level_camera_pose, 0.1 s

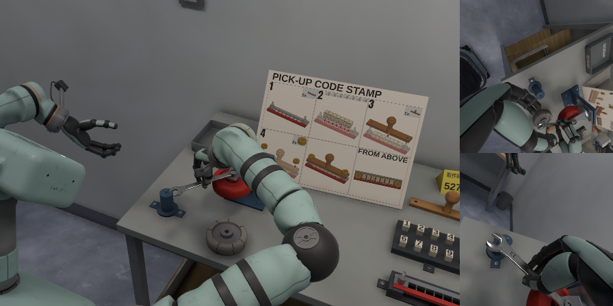R -42 703 823, -7 100 2, -47 -5 88, 9, tips 13 29 104, 18 51 105, 3 51 105. L -252 617 874, 100 0 0, 0 -100 0, 45, tips 13 -11 104, 18 -68 105, 4 -68 105. Base. Camera 1682, 2 60 80, 100 -3 0
R490676456493600502453495588009t500500500i500500500m500500500 L437654468600500500500400500045t500500500i500500500m500500500 B500500500

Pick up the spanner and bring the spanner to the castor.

R489677456497600504453495588000t501510497i500494498m500497499
